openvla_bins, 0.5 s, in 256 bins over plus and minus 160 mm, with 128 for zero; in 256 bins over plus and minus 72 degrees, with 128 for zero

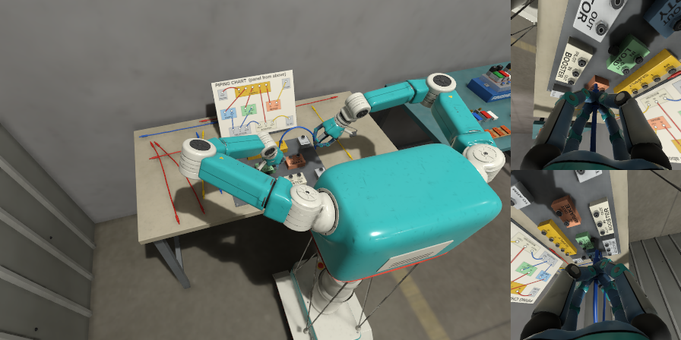R 247 -110 1124, -49 52 69, -63 33 -70, 1, tips 0 -2 120, 6 0 123, 0 13 121, -12 0 121. L 90 -32 1195, 27 28 92, -96 15 24, 4, tips 0 7 121, 8 0 122, 0 -10 123, -9 0 122. Base. Camera 1075, 1 -62 -79

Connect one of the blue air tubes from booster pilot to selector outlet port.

66 184 179 129 106 130 0 128 129 127 127 128 126 128 127 126 129 128 126 87 159 118 115 120 125 0 128 129 128 128 127 128 128 128 128 128 127 128 128 128 128
